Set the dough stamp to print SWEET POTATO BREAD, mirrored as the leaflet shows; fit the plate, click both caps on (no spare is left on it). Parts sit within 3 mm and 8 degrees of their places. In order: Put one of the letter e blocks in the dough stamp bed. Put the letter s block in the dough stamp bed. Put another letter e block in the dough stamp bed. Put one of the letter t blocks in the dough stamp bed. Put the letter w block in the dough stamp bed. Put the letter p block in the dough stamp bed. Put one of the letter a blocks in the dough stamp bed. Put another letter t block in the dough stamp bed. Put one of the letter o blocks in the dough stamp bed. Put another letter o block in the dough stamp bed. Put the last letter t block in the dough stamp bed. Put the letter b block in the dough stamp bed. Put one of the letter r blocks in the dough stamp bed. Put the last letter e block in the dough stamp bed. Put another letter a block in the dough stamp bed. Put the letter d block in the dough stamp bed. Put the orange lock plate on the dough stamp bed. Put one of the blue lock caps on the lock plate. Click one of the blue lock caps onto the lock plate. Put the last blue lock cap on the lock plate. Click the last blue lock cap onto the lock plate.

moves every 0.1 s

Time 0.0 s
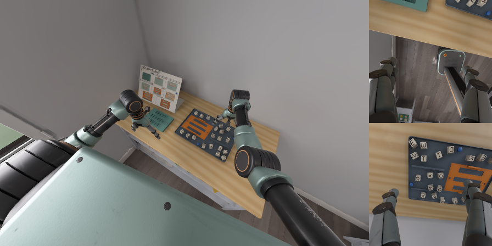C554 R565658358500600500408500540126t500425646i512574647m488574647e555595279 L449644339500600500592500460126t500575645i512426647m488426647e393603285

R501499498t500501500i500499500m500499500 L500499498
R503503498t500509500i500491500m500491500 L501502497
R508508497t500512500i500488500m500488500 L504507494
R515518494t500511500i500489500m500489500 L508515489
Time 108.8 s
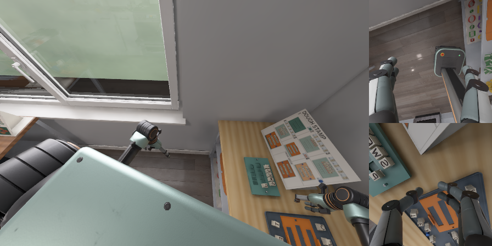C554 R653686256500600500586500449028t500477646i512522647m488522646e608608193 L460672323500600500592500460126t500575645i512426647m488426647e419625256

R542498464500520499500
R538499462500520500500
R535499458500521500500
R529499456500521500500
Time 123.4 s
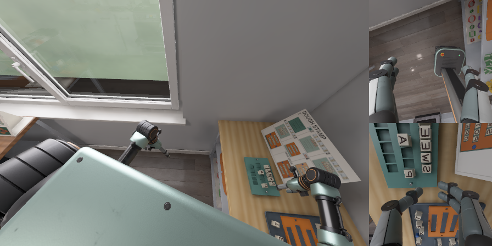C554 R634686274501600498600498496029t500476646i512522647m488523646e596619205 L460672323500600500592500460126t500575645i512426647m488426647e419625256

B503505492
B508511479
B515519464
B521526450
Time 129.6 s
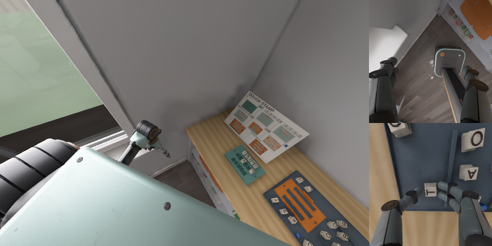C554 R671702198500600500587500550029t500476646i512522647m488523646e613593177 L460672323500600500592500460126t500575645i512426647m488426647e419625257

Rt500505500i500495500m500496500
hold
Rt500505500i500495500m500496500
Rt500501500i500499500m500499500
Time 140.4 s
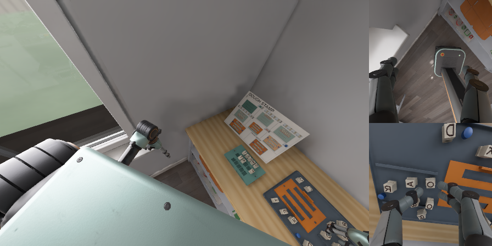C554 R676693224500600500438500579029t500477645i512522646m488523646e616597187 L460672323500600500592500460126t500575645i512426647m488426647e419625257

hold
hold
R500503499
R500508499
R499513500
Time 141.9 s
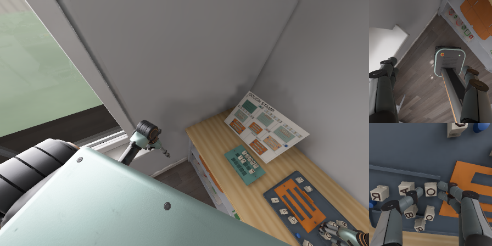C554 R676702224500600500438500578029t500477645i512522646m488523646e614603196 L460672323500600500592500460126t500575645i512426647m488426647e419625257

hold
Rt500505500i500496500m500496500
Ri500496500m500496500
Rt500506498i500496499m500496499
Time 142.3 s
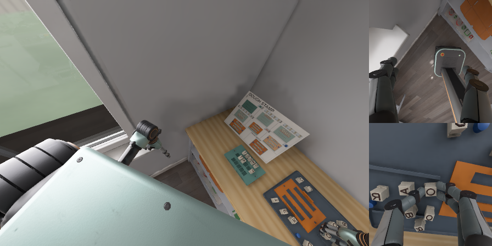C554 R676702224500600500438500578020t500481646i512518646m488519646e614603196 L460672323500600500592500460126t500575645i512426647m488426647e419625257

Rt500512495i500491497m500492497
R499494500t500517493i500489496m500489496
R499487499t500514494i500490496m500490496
R498476501500499500500t500513495i500489496m500490497
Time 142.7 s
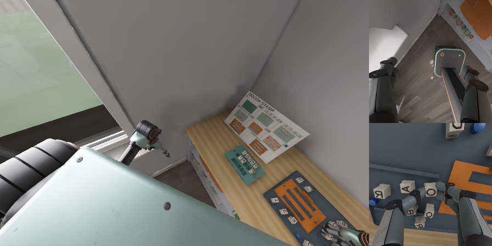C554 R676699224500600500438500578017t500484645i512517646m488518646e614602193 L460672323500600500592500460126t500575645i512426647m488426647e419625256

R494465506500497500500t500512496i500490497
R484465517500493500500m500491497
R473474530500490500500t500511496
R467487539500488501500i500491497
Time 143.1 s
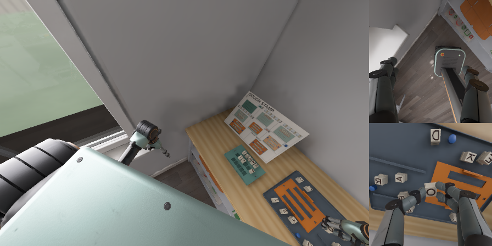C554 R669687234501600500429501571017t500483645i512517646m488518646e616594185 L460672324500600500592500460126t500575645i512426647m488426647e419625257

R465494542500486501500t500510496i500492497m500493498
R464497543500485500500t500509497
R464498544501484500500i500493498
R465499542501483500500t500508497m500493498
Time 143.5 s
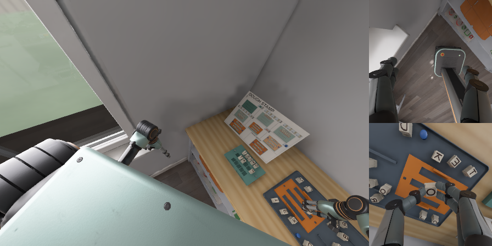C554 R654686252500600500415500553017t500483645i512518646m488518646e611603189 L460672323500600500592500460126t500575645i512426647m488426647e419625256

R464499542500482501500m500494498
R464499542500482500500t500508497
R465499542500482500500t500507497
R464499543500481500500i500494498
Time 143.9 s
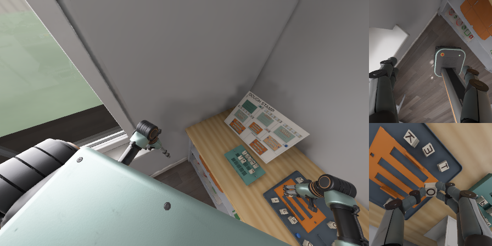C554 R642686268500600500405500532018t500483645i512518646m488518646e602615200 L460672323500600500592500460126t500575645i512426647m488426647e419625256

R465499542500482500500m500495498
R464499543500481500500t500508497m500494498
R464499543500481500500t500509497i500493498
R465499542500482500500m500493498
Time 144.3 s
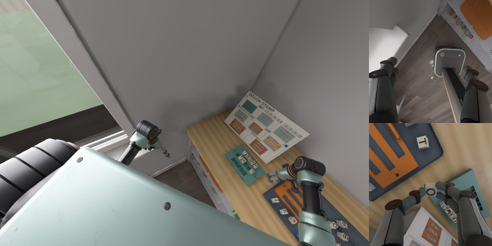C554 R625686289500600500400500502017t500483645i512518646m488518646e590623216 L460672323500600500592500460126t500575645i512426647m488426647e419625256

R464499542500482500500t500510496i500492497
R464499543501482500500
R464499543501483500500
R465499542500485499500
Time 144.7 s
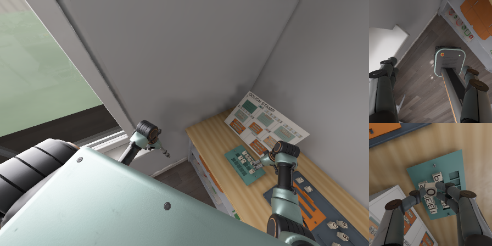C554 R611686307500600500403500476017t500483645i512517646m488518646e578625233 L460672323500600500592500460126t500575645i512426647m488426647e419625256

R466499541500485499500
R468500538500487500500
R471502534501489500500m500492498
R476504529501491500500
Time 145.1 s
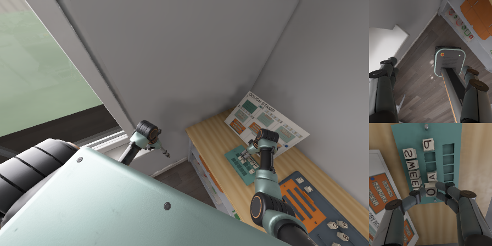C554 R598687323500600500409500459017t500483645i512517646m488518646e569621248 L460672323500600500592500460126t500575645i512426647m488426647e419625256

R482508522501494500500
R488509514500496500500t500509497
R493509506500497500500
R498506502
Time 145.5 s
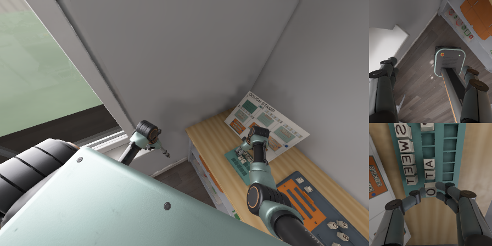C554 R594691328500600500411500454017t500483645i512517646m488518646e567617255 L460672323500600500592500460126t500575645i512426647m488426647e419625256

R499503500
Rt500508497i500493498m500494498
hold
hold
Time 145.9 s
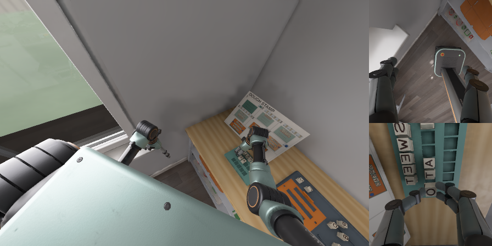C554 R593692329500600500411500454017t500483645i512517646m488518646e567617255 L460672323500600500592500460126t500575645i512426647m488426647e419625256

hold
hold
R501500498
hold
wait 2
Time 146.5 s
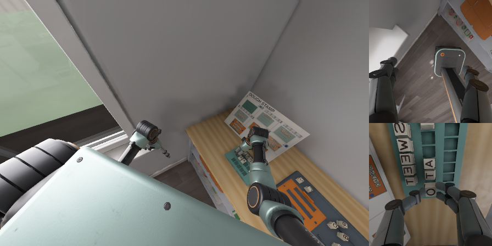C554 R594692329500600500411500454017t500483645i512517646m488518646e567617255 L460672323500600500592500460126t500575645i512426647m488426647e419625256

R501503499500500501500
R501508499499501501500
R501512500499501501500
R501513500
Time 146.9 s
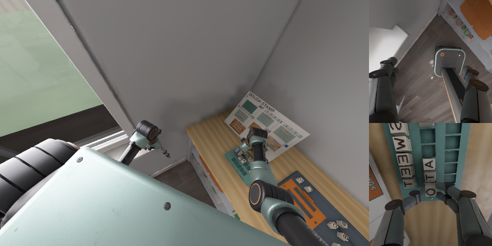C554 R594696329499600499411498454017t500483645i512517646m488518646e568616257 L460672323500600500592500460126t500575645i512426647m488426647e419625256

R501511499
R500508499
R500505499
R500504498
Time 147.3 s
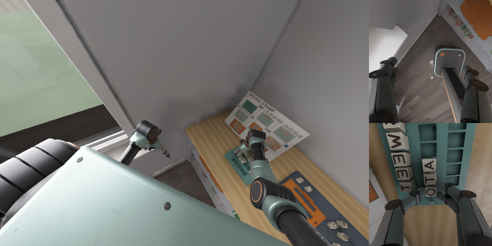C554 R594700329499600499411498454017t500483645i512518646m488518646e569614259 L460672323500600500592500460126t500575645i512426647m488426647e419625256

hold
R500500499
hold
hold
Rt500506498i500494498m500495498
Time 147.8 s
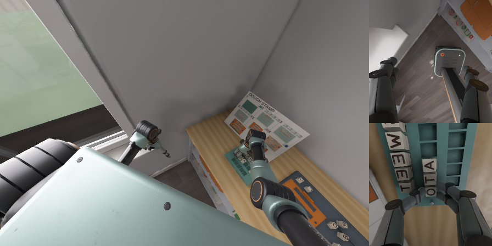C554 R594700329499600499411498455017t500483645i512518646m488518646e569614259 L460672323500600500592500460126t500575645i512426647m488426647e419625256

Rt500502499i500498499m500498499
Rt500499500i500501500m500501500
Rt500498500i500502500m500502500
Rt500497500i500503500m500504500
Rt500497500i500503500
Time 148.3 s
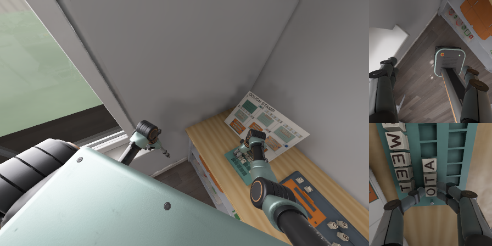C554 R594700329499600499411498454022t500481645i512520646m488520646e569614259 L460672323500600500592500460126t500575645i512426647m488426647e419625256

Rt500497500m500502500
Rt500497500
R500498498i500501500
R500492498
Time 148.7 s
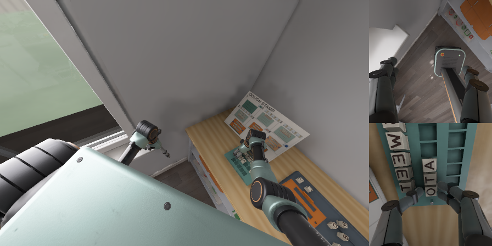C554 R594700329499600499411498454028t500477645i512522646m488522646e569614259 L460672323500600500592500460126t500575645i512426647m488426647e419625256

R501485498
R505474493500501500500m500501500
R511468485500503500500
R521474473500505500500
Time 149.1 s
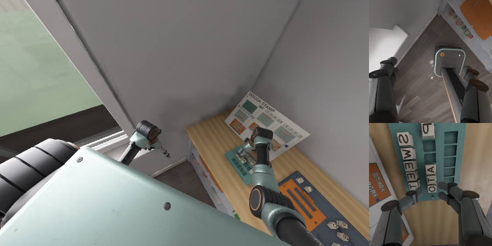C554 R597689325499600499410499457029t500477645i512522646m488523646e568618253 L460672323500600500592500460126t500575645i512426647m488426647e419625256

R529484464500506500500
R534492458500508500500
R534497458500508500500
R535500458500508500500
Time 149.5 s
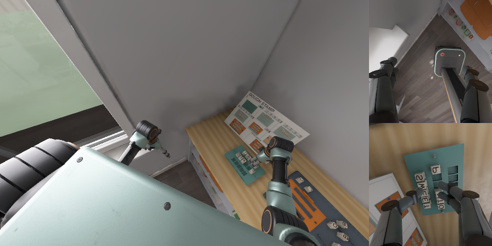C554 R611686308499600500406499467029t500477645i512522646m488523646e575624238 L460672323500600500592500460126t500575645i512426647m488426647e419625256

R533500459500508500500
R533499459500508499500
R532499460500508499500
R529499463500506500500
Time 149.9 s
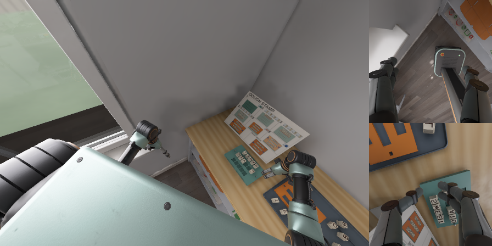C554 R624686291500600500402500478029t500477645i512522646m488523646e586624223 L460672323500600500592500460126t500575645i512426647m488426647e419625256

R526499468500505500500
R521500474500504500500
R516499480500503500500
R510499486
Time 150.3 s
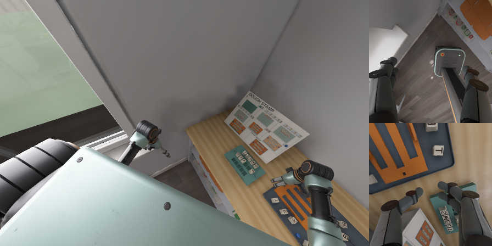C554 R633686282500600500401500483029t500477645i512522646m488523646e594621213 L460672323500600500592500460126t500575645i512426647m488426647e419625256

R506499491
hold
R500499498
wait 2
R500499499
B499499501
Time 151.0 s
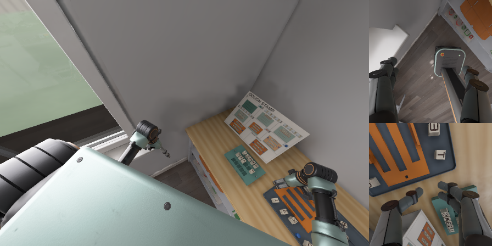C554 R634687280500600500401500483029t500477645i512522646m488523646e595620211 L460672323500600500592500460126t500575645i512426647m488426647e419625256

B495493506
B487482516
B479469526
B472459535
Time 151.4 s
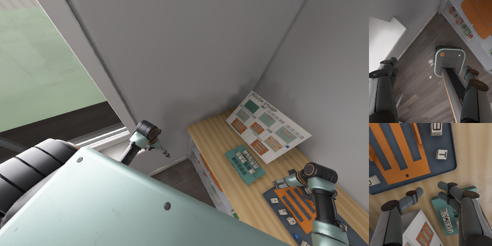C555 R635686278500600499401500483029t500477645i512522646m488523646e597620207 L461672322500600499592499460126t500575645i512426647m488426647e420625253

B468453539
B467453540
B470457537
B476465531
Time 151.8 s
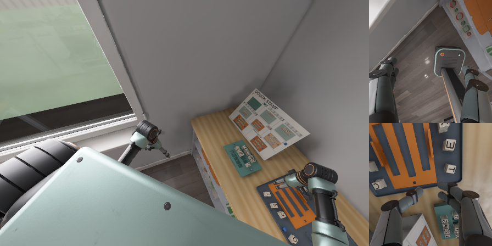C554 R634687281500600500401500483029t500477645i512522646m488523646e595620213 L460671324500600500592500460126t500575645i512426647m488426647e418625258

B484476521
B493490510
hold
hold
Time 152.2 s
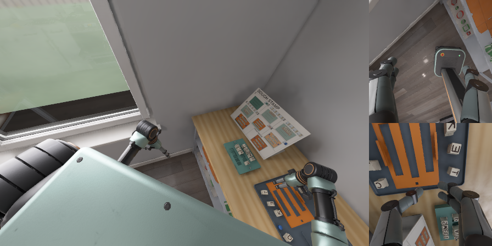C554 R633687281500600500401500483029t500477645i512522646m488523646e594620212 L459672324500600500592500460126t500575645i512426647m488426647e418625258

hold
hold
hold
hold
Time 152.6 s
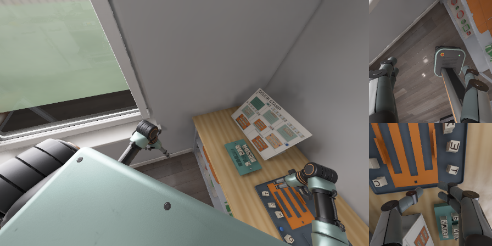C554 R634686280500600500401500483029t500477645i512522646m488523646e596620210 L460672323500600500592500460126t500575645i512426647m488426647e419625256

hold
hold
hold
hold
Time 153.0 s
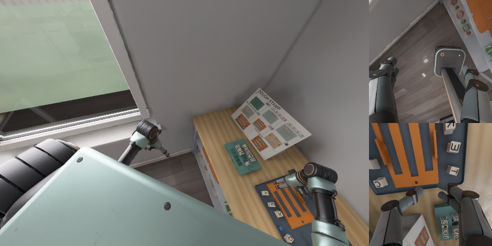C554 R634687280500600500401500483029t500477645i512522646m488523646e596620211 L460672323500600500592500460126t500575645i512426647m488426647e419625256

R504499493
R510499486
R519499476
R526499467
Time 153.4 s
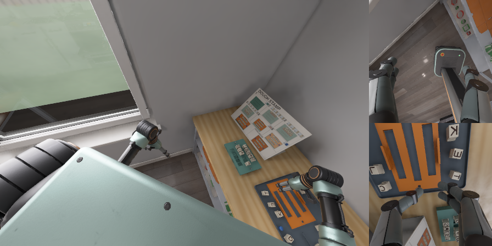C554 R638686275500600500401500483029t500477645i512522646m488523646e599618206 L460672323500600500592500460126t500575645i512426647m488426647e419625256

R531499460
R533499458
R534499457
R534499458
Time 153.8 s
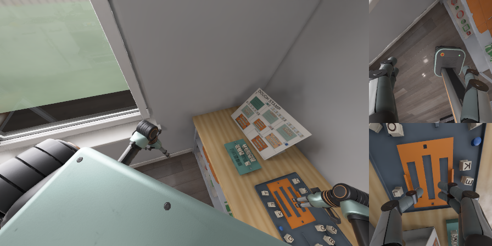C554 R650687260500600500401500483029t500477645i512522646m488523646e608608194 L460672323500600500592500460126t500575645i512426647m488426647e419625256

R533499458
R532500459
R530502462
R525504468
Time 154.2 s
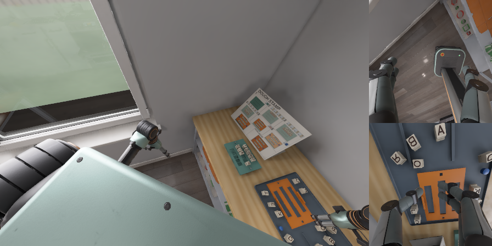C554 R666687241500600500401500483029t500477645i512522646m488523646e615599188 L460672323500600500592500460126t500575645i512426647m488426647e419625257

R519507474
R513510482
R507510490
R502508495
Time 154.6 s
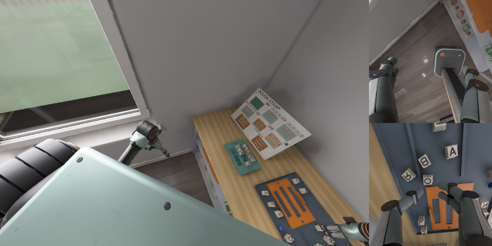C554 R672691233499600500401499483029t500477645i512522646m488523646e615599189 L460672323500600500592500460126t500575645i512426647m488426647e419625257

R499504498
hold
R499499500
hold
R500500499
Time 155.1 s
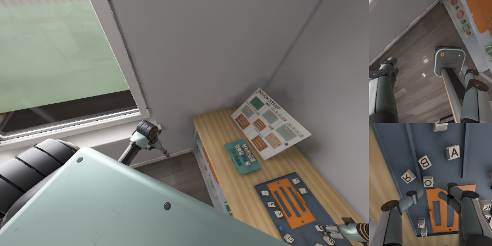C554 R672693232500600500401500483029t500477645i512522646m488523646e615600190 L460672323500600500592500460126t500575645i512426647m488426647e419625257

R501502498
R503506498
R504512498
R503515498
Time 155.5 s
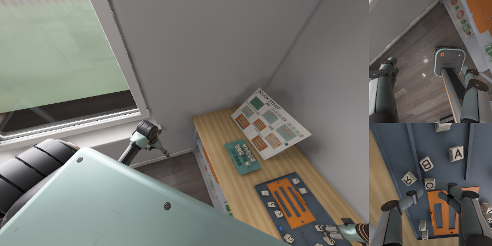C554 R674696232500600500401500483029t500477645i512522646m488523646e614602193 L460672323500600500592500460126t500575645i512426647m488426647e419625257

R501514499
R500511499
R498508499
R499504499
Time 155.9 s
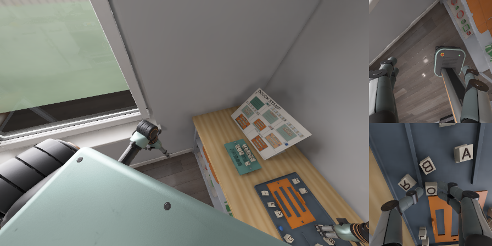C554 R674701231500600500401500483029t500477645i512522646m488523646e613604198 L460672323500600500592500460126t500575645i512426647m488426647e419625256

hold
hold
R498499500
hold
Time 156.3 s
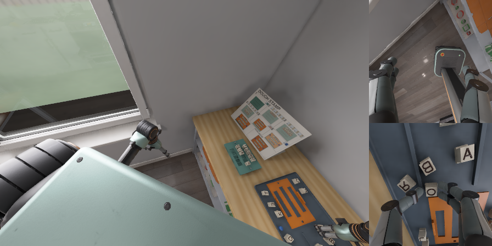C554 R674702231500600500401500483029t500477645i512522646m488523646e613605199 L460672323500600500592500460126t500575645i512426647m488426647e419625256

Rt500504500i500496500m500496500
Ri500495500
Rt500504500m500496500
Rt500501500i500499500m500499500
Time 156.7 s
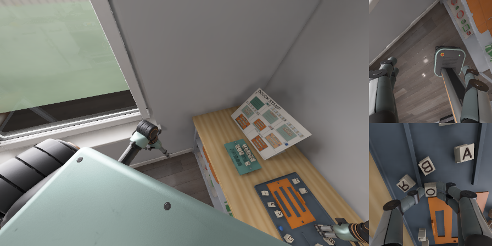C554 R674702231500600500401500483022t500480645i512518646m488519646e613605199 L460672323500600500592500460126t500575645i512426647m488426647e419625256

Rt500506498i500496499m500495499
Rt500514495i500490497m500490497
R499497499t500519492i500485495m500485495
R499491499t500516493m500487495
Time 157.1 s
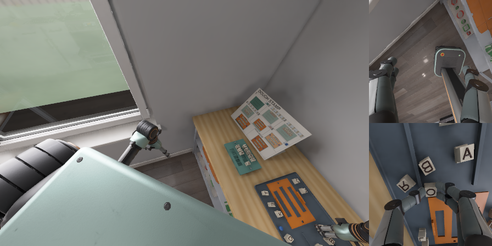C554 R674702231500600500401500483017t500483644i512517646m488517646e613605198 L460672323500600500592500460126t500575645i512426647m488426647e419625256

R499482500t500515494
R495470505t500513495i500488496m500489496
R489463512t500512495i500489496
R478469524500499500500t500511496i500490497m500491497
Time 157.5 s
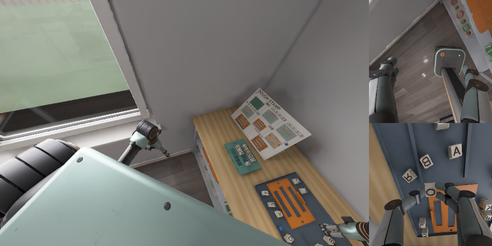C554 R672691234500600500401500483017t500483645i512517646m488517646e615599190 L460672323500600500592500460126t500575645i512426647m488426647e419625257

R469482535500498500500
R464492542i500491497
R463496544500499500500t500510496m500492497
R463498544500498501500
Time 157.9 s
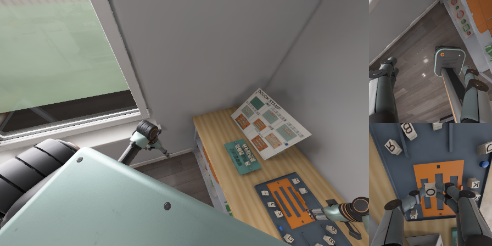C554 R659687250501600500402501481017t500483645i512517646m488517646e612604191 L460672323500600500592500460126t500575645i512426647m488426647e419625256

R463499543t500510497m500492498
R463499543501498500500
R463499543501498500500i500492497
R464499542500498500500t500509496m500493497
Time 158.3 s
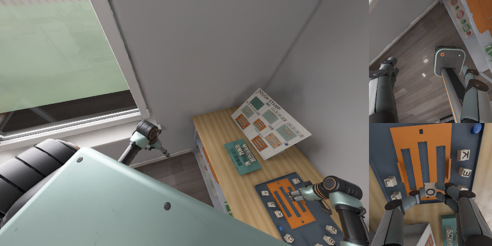C554 R644687269500600500402500478017t500483645i512517646m488517646e603614202 L460672323500600500592500460126t500575645i512426647m488426647e419625256

R464499543500498500500t500508497i500493498m500494498
R463499544500498500500t500507497i500494498
R464499542500498500500
R463499542500498500500
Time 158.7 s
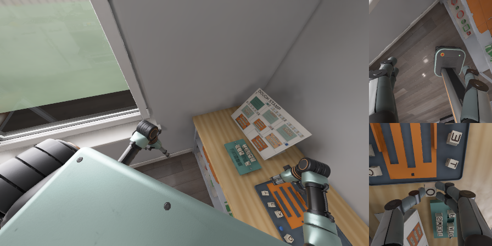C554 R629687287500600500403500476018t500482645i512517646m488517646e591622217 L460672323500600500592500460126t500575645i512426647m488426647e419625256

R463499543500498500500t500508497
R464499542500498500500
R465499541
R467501538500499500500
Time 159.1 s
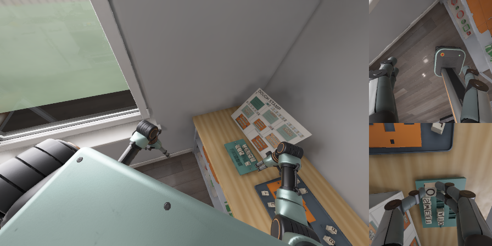C554 R614687306500600500404500473018t500482645i512517646m488517646e579624234 L460672323500600500592500460126t500575645i512426647m488426647e419625256

R472503533500499500500
R478506526
R483509519501499500500
R490510510
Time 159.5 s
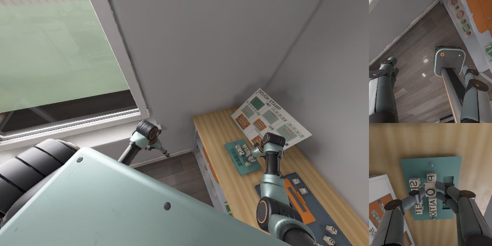C554 R605689317500600500404500472018t500482645i512517646m488517646e573622245 L460672323500600500592500460126t500575645i512426647m488426647e419625256

R495508504
R499505501
hold
hold
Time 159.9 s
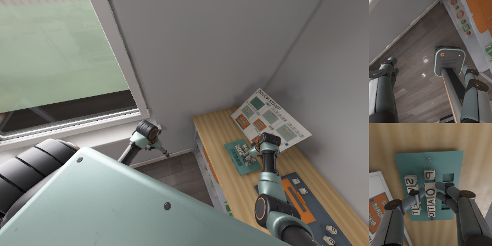C554 R603692319500600500404500472018t500482645i512517646m488517646e572621247 L460672323500600500592500460126t500575645i512426647m488426647e419625256

hold
R500504498499501500500
R500509499
R500512500499501500500
